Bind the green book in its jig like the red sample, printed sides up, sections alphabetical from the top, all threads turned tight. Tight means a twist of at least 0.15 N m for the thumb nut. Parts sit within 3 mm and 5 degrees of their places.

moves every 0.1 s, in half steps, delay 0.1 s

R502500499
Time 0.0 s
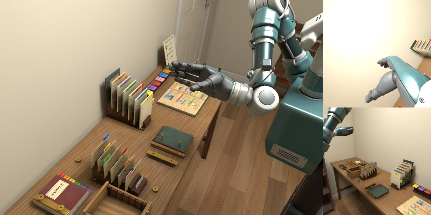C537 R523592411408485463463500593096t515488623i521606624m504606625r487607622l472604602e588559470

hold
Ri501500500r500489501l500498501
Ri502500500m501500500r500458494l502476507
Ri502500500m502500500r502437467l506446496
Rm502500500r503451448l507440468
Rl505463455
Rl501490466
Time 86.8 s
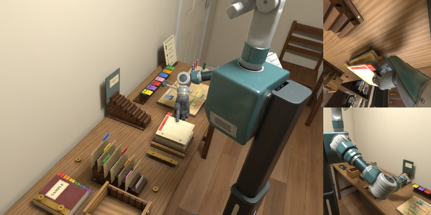C537 R538715514490513401506599512001t516538624i524554625m506554625r490543556l478541551e620656547

R498500496513500501500
R500500496525498502500
R500502496531498501500
R500500496536498502500
R499500494536500502500
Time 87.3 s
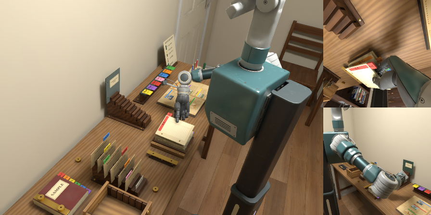C537 R538716514491527404505596527000t516539624i524554625m506554625r490543556l478541551e621653549

R498498495529500502500
R498500496521500502500t501512496i498493497m500494497
R498500496
R498500496504500500500
hold
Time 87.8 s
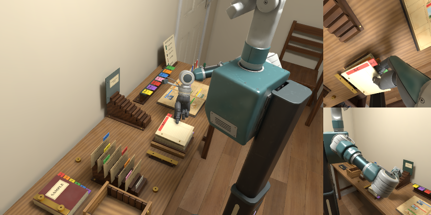C537 R538717514490547412504589546000t515540623i524555625m507555625r490543556l478541551e622650550

hold
R500502496t501508497i499494498m499494497
R500504496t500503499i500498499m500498499
R500504496t500499500i500501500m500501500
R498502496t500499500i500501500m500501500
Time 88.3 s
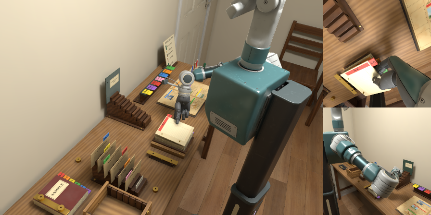C537 R538717514490547412504588547001t515539623i524556625m507556626r490543556l478541551e622650550

Rt500498500i499502500m500501500
Rt500498500i500502500m500502500
Rt500497500i500503500m500503500
Rt500498500
hold
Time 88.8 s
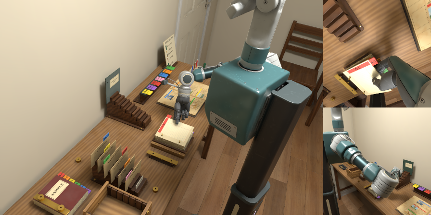C537 R538717513490547412504588547008t515536624i524560626m507559626r490543556l478541551e622650550

Rm500501500
hold
hold
Rm500502500
R502500499
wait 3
R501502502
R502504505
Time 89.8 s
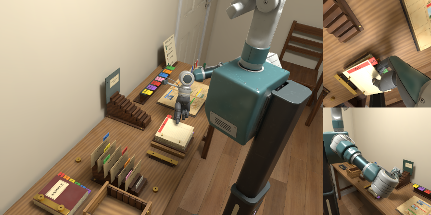C537 R538717514490547412504588547009t515535623i524560626m507559625r490543556l478541551e622650550

R508504514m501503501
R512504521
R513504534501500502500m500499500
R508500542503500507500
R475478553512500521500
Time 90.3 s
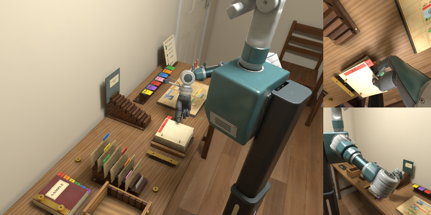C537 R540718518490547412504588547010t515535623i524560626m507561626r490543556l478541551e624649550

R438450558519500538500m500501500r500499502l500499501
R414434562524500549500t500499501r500499504l501497503
R412436563525500552500t500498501i499501500r500497505l500498505
R410444564525502552500m499500500r500499506e495494504
R409452566528502553500l500500502e490500502
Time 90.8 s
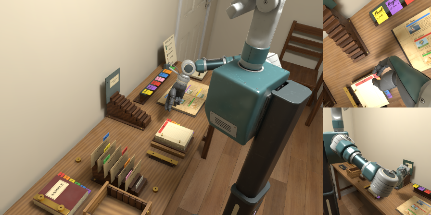C537 R528709533477554419481579558011t515535624i524560626m507561626r490542559l479539553e625647550

R405462568529502555500t500499500r500500504l501500502e482512499
R404468569528502558500
R402474570528502558500l500500502
R404476569528502558500l500500502
R405478566527502556500
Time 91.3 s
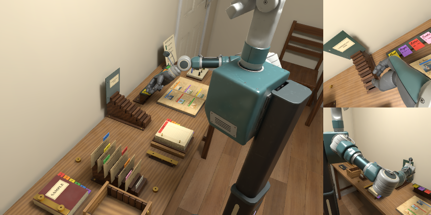C537 R501698553448553433448543574013t515533624i523561626m506561626r490540565l479539558e620651550

R407480563526502554500
R408480560525502552500
R410480559525502552500
R420486542522502545500
R434492514515502535500
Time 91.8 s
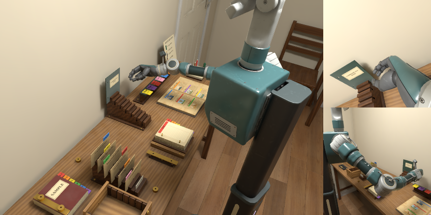C537 R477691571426538444439498579013t515533624i523561626m506561626r490540566l479539559e601668541

R453494488509502520500
R472496475504502509500
R488498477
R495498485
hold
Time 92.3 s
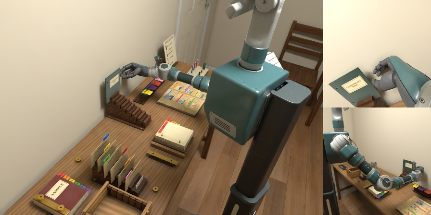C537 R466690571420529448442482579013t515533624i523561626m506561626r490540566l479539559e588676532

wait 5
R500498496
hold
hold
hold
R497494488
R493492479
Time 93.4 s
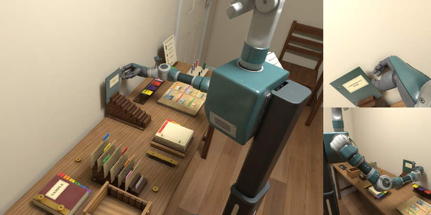C537 R466690570420529448442482579013t515533624i523561626m506561626r490540566l479539559e588676532

R490492472
R489496470
R488498468
R490500472t500503500i500496500m500497500
R490498478t500505500i500494500m500494500
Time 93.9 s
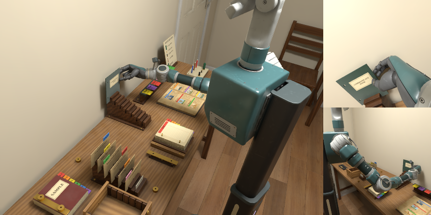C537 R463689564420529448442482579013t515533624i523561626m506561626r490540566l479539559e589676531

R494498485i500494500
Rt500505500i500493500m500494500
Rt500501500i500496500
Rt501506498i499496498m500498498
Rt501512495i498494496m500497497r500500497l500501498
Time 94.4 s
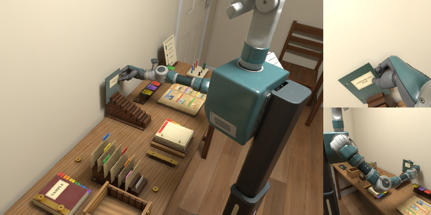C537 R462689562420529448442482579003t515536625i524555627m506553626r490540566l479539559e588677531

Rt502516494i499494497m500496497l501500497
Rt501514495m500495497r500500497l501501497
Ri499494498m499494497r500500497l501501498
R501494497r500500497l500500498
R499488498501494497500r500500497l500500498
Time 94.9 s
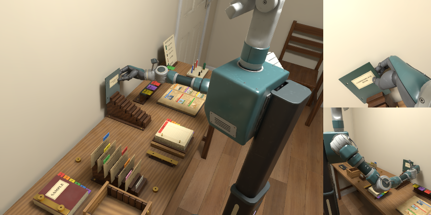C537 R462689562420529447441482579000t515538624i524554625m506554625r490540561l479540556e588677531

R499478498500486496500e489474525
R498468501497476493500r500501497l500501498
R501460502495470489500
R502454499494466487500
R509458496494468485500t502512496r499501499l500501498
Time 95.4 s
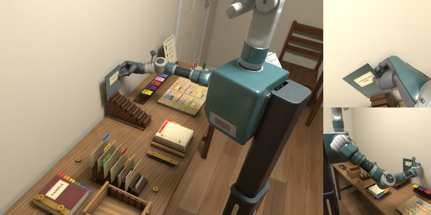C537 R462684562430532436430487570000t514539624i524553625m506553624r491541558l479541553e585670536

R514466492490472483500
R520476487488480477500
R525486482485490472500t502513496m500496499r500501499
R532494479483496466500
R534498478482500464500
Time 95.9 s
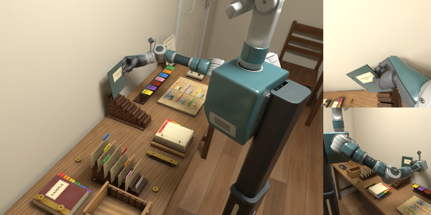C537 R468677559452535420416510554000t514539624i523553625m506553625r490542556l478542551e583660543

R532500479484500463500
R532500477484500463500
R532500477482500464500e511468519
R533500477482500464500e508468518
R534500478482500464500
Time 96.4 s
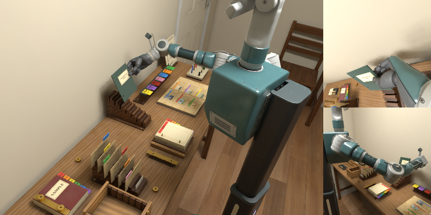C537 R475677554462535415424540551000t514539624i524553625m506553625r490542556l478542551e589653549

R535502476482498464500
R539506474482500464500
R545510467482500464500
R556518462482500464500
R563526459483498466500
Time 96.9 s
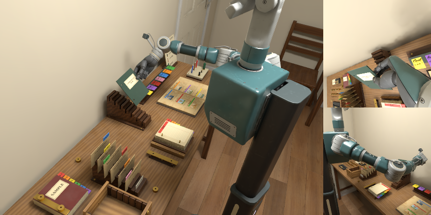C537 R485679548472531409441569542000t514539624i523553625m506553625r490542556l478542551e592647552

R571534453483498466500
R578540448483498466500e543502503
R585546445483500466500e551502502
R589546443483500466500e552506499
R590548443483500466500e551508497
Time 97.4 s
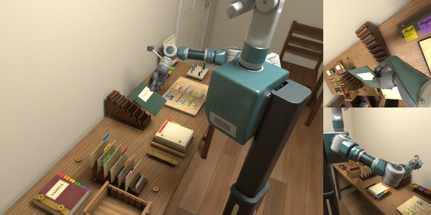C537 R506689535481523404467590528000t515539624i523553625m506553625r490542556l478542551e603647553

R588548442484498468500
R588548442484498468500t503513495r500501500
R588548442483498466500
R584550448484500468500
R570550456487500475500
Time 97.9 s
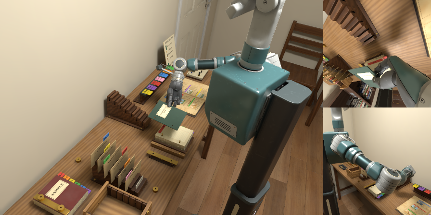C537 R529701521487513402495599514000t515539624i524553625m506553625r490543556l478542551e615650551

R547546468490500483500
R523538483
R504524494
hold
R499502498
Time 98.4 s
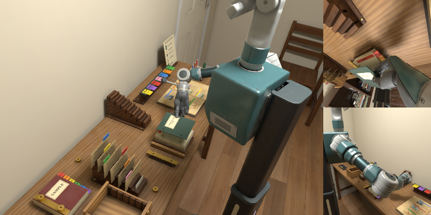C537 R537710516488508401505600508000t515539624i524553625m506553625r490543556l478542551e620653549

hold
hold
hold
R498498496
Re505514491
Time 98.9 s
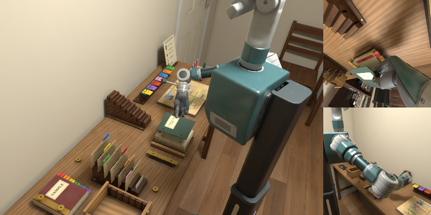C537 R537710516488508401505600508000t515539624i524553625m506553625r490543556l478542551e619653549

Re505530482
Re506538478
Re505538476
Re503536477
hold
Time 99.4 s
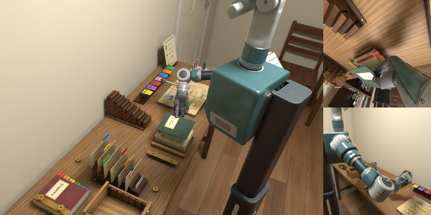C537 R537710516488509401505600508000t515539624i524553625m506553625r490543556l478542551e621660545

hold
hold
hold
R501504497
R501508497503500501500
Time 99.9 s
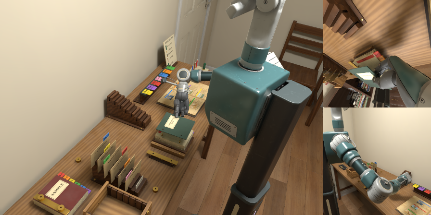C537 R537710516488509401505600508000t515539624i524553625m506553625r490543556l478542551e621662543

R501516497504502500500
R500520496506502499500
R500518496510502498500
R499510494512500497500t502514495m500496499
R500504496511500495500
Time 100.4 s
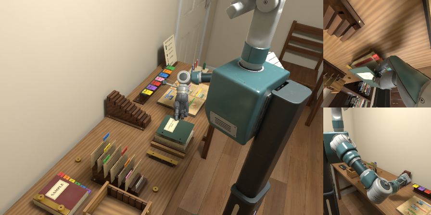C537 R537714516487513402506599512000t515539624i524553625m506553625r490543556l478542551e621663543

R500502496507500497500
hold
R499500498502500499500
hold
hold
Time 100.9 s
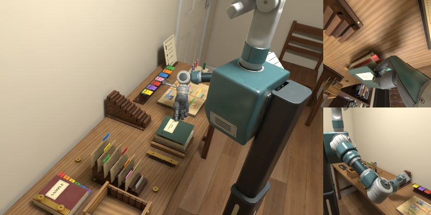C537 R537715516487519403508598518000t515540624i524553625m506553625r490543556l478542551e621662543

hold
R500492496
R501486497
R500482500496498502500
R501484502495498502500
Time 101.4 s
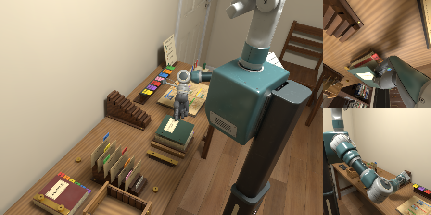C537 R537714516487519403508598518000t515540624i524553625m506553625r490543556l478542551e621662543

R500488500495498502500
hold
hold
hold
hold
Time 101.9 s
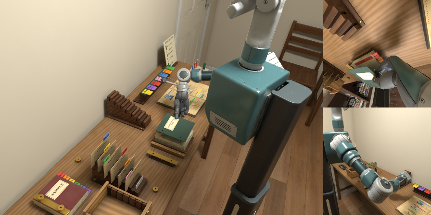C537 R537712516488516402506599515000t515540624i524553625m506553625r490543556l478542551e621662544

hold
hold
R498502496
hold
hold
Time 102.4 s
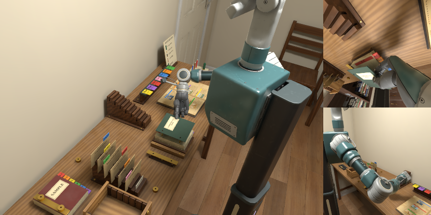C537 R537712516488516402506599515000t515540624i524553625m506553625r490543556l478542551e621662544

hold
R501506497498500501500
R501514497497498499500
R500516496501498497500
R498510496509500496500
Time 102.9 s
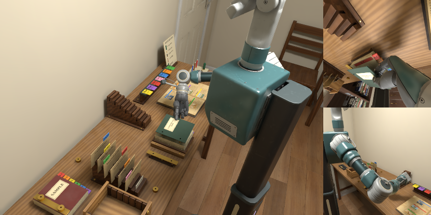C537 R537714516489514402507599514000t515540624i524553625m506553625r490543556l478542551e621662543

R498504496511500495500
R498502496
R500502496504500498500
hold
hold
